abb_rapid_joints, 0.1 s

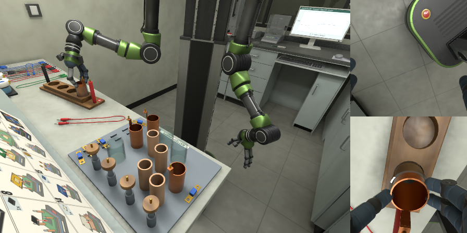R joints 63 -5 115 37 -96 116, 301 -508 957, -2 0 -100, -98 -19 2, 40, tips 0 -29 145, 12 28 146, -12 29 146. L joints 46 -12 69 -1 -106 0, 166 315 674, -11 -10 -99, -69 -71 15, 126, tips 0 75 145, 12 -74 147, -12 -74 147. Torso joints 733. Base. Camera 915 205 1337, -79 -26 -56, -35 93 6
T_ROB_R: MoveAbsJ [62.6,-5.0,115.4,37.3,-96.3,115.5], vmax, fine, tool0;
T_ROB_R: g_MoveTo 40.0;
T_ROB_R: Set_thumb [0.0,-28.6,144.8];
T_ROB_R: Set_index [11.5,28.2,146.3];
T_ROB_R: Set_middle [-11.5,28.7,146.4];
T_ROB_L: MoveAbsJ [46.2,-11.7,69.2,-1.0,-106.0,-0.4], vmax, fine, tool0;
T_ROB_L: g_MoveTo 126.1;
T_ROB_L: Set_thumb [0.0,75.2,145.4];
T_ROB_L: Set_index [11.5,-74.1,146.5];
T_ROB_L: Set_middle [-11.5,-74.1,146.5];
Set_torso [732.6];
Set_base [0.0,0.0,0.0];

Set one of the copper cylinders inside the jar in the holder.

T_ROB_R: MoveAbsJ [62.6,-5.1,115.3,37.4,-96.1,115.4], vmax, fine, tool0;
T_ROB_R: g_MoveTo 25.0;
T_ROB_R: Set_thumb [0.0,-19.6,142.8];
T_ROB_R: Set_index [11.5,20.2,144.3];
T_ROB_R: Set_middle [-11.5,20.7,144.4];
